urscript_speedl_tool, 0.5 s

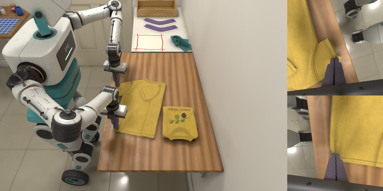R -150 929 632, 0 100 0, 97 0 -22, 1. L -168 922 946, 0 100 0, -98 0 22, 1. Base. Camera 956, 0 74 68, 100 0 0

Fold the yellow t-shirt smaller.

speedl(in_tool([-0.001, 0.003, -0.010, 0.00, 0.00, 0.00]), a=5) # right
rq_move(255) # right
speedl(in_tool([0.000, -0.004, -0.016, 0.00, 0.00, 0.00]), a=5) # left
rq_move(255) # left
set_base([0.000, 0.000, 0.000])
